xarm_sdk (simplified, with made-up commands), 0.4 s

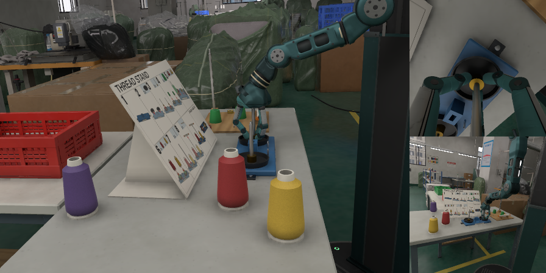R 289 -190 779, -1 -3 -100, -84 55 -1, 23, tips 0 -21 151, 16 10 151, -16 9 151. Base. Camera 941 764 1145, -43 -85 -30, -88 47 -6
arm.set_servo_cartesian([288.8, -189.6, 778.5, -179.2, -1.8, -123.1])
arm.set_gripper_position(130)
arm.move_thumb(0.0, -20.9, 151.2)
arm.move_index(16.5, 9.5, 150.8)
arm.move_middle(-16.4, 9.4, 150.6)
base.move(0.0, 0.0, 0.0)

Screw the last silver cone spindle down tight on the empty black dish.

arm.set_servo_cartesian([288.9, -192.0, 778.5, -178.4, -1.8, -128.0])
arm.set_gripper_position(245)
arm.move_thumb(0.0, -29.9, 151.9)
arm.move_index(25.9, 14.8, 151.8)
arm.move_middle(-26.9, 15.3, 151.8)
